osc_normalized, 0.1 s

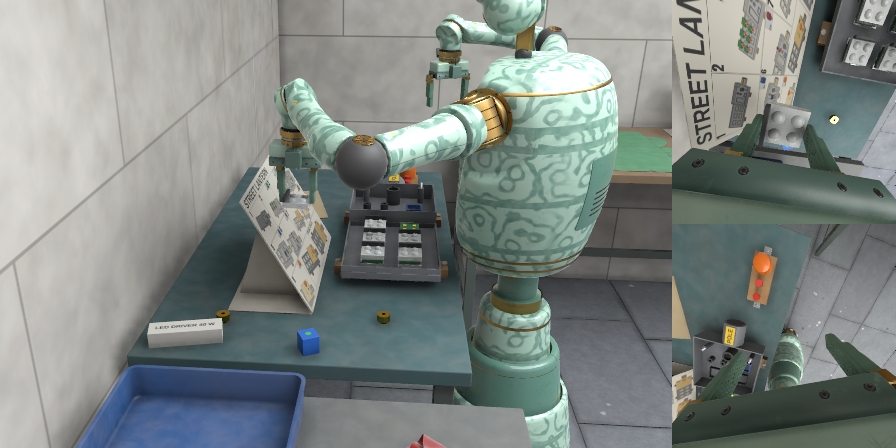R 419 -398 309, 1 0 -100, -50 -87 -1, 110. L 365 413 259, 0 1 -100, -89 -45 0, 55. Base. Camera -519 1526 792, 53 -75 -39, -82 -57 0

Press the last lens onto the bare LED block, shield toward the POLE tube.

[0.000, 0.000, 0.000, 0.000, 0.000, 0.000, -1.00, 0.002, -0.124, -0.005, -0.016, 0.002, -0.116, 0.18, 0.000, 0.000, 0.000]
